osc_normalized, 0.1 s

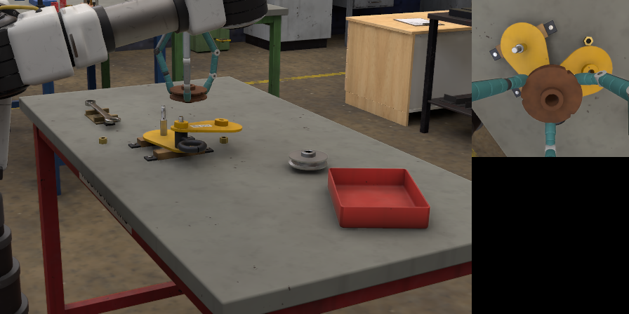R 453 162 135, 0 0 -100, 70 -72 0, 68, tips 0 -38 198, 35 21 199, -36 21 199. Base. Camera 35 -1388 516, 31 90 -31, 95 -32 1

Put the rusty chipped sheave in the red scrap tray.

[0.071, -0.129, -0.010, 0.000, 0.000, 0.000, 0.39, 0.000, 0.000, 0.000, 0.000, 0.000, 0.000, 0.000, 0.000, 0.000, 0.000, 0.000, 0.000]
